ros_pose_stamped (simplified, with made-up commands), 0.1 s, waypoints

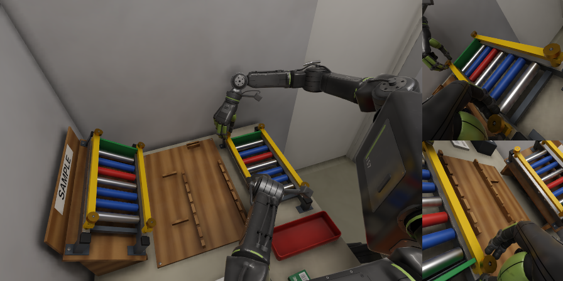R 532 -296 97, 0 0 -100, 35 94 0, 28, tips 15 25 125, 24 68 126, 6 69 126, -10 40 66, -21 39 60. L 339 -20 95, 0 0 -100, -25 97 0, 28, tips 15 -25 124, 24 -68 125, 6 -68 125, -10 -40 66, -22 -39 59. Base. Camera 329 420 782, 26 -67 -70, -95 -31 -6
right_pose: {position: {x: 0.5321, y: -0.2960, z: 0.0971}, orientation: {x: 0.179, y: 0.984, z: 0.001, w: 0.000}}
right_gripper: {position: 0.0281}
right_thumb: {thumb_x: 0.0145, thumb_y: 0.0252, thumb_z: 0.1247}
right_index: {index_x: 0.0239, index_y: 0.0681, index_z: 0.1258}
right_middle: {middle_x: 0.0064, middle_y: 0.0686, middle_z: 0.1258}
right_ring: {ring_x: -0.0099, ring_y: 0.0399, ring_z: 0.0663}
right_little: {little_x: -0.0212, little_y: 0.0394, little_z: 0.0595}
left_pose: {position: {x: 0.3392, y: -0.0196, z: 0.0950}, orientation: {x: 0.126, y: -0.992, z: -0.001, w: 0.001}}
left_gripper: {position: 0.0281}
left_thumb: {thumb_x: 0.0151, thumb_y: -0.0249, thumb_z: 0.1241}
left_index: {index_x: 0.0237, index_y: -0.0679, index_z: 0.1251}
left_middle: {middle_x: 0.0063, middle_y: -0.0681, middle_z: 0.1252}
left_ring: {ring_x: -0.0097, ring_y: -0.0402, ring_z: 0.0655}
left_little: {little_x: -0.0217, little_y: -0.0387, little_z: 0.0594}
base: {forward: 0.0000, left: 0.0000, turn_left: 0.000}

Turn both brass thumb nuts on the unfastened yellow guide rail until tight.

right_pose: {position: {x: 0.5316, y: -0.2953, z: 0.0970}, orientation: {x: 0.238, y: 0.971, z: -0.002, w: 0.000}}
right_gripper: {position: 0.0072}
right_thumb: {thumb_x: 0.0146, thumb_y: 0.0315, thumb_z: 0.1247}
right_index: {index_x: 0.0239, index_y: 0.0612, index_z: 0.1258}
right_middle: {middle_x: 0.0064, middle_y: 0.0624, middle_z: 0.1259}
right_little: {little_x: -0.0217, little_y: 0.0395, little_z: 0.0585}
left_pose: {position: {x: 0.3398, y: -0.0189, z: 0.0952}, orientation: {x: 0.066, y: -0.998, z: -0.001, w: 0.002}}
left_gripper: {position: 0.0201}
left_thumb: {thumb_x: 0.0152, thumb_y: -0.0290, thumb_z: 0.1241}
left_index: {index_x: 0.0237, index_y: -0.0639, index_z: 0.1251}
left_middle: {middle_x: 0.0063, middle_y: -0.0631, middle_z: 0.1252}
left_ring: {ring_x: -0.0097, ring_y: -0.0403, ring_z: 0.0654}
left_little: {little_x: -0.0215, little_y: -0.0386, little_z: 0.0593}
base: {forward: -0.0005, left: -0.0001, turn_left: 0.000}
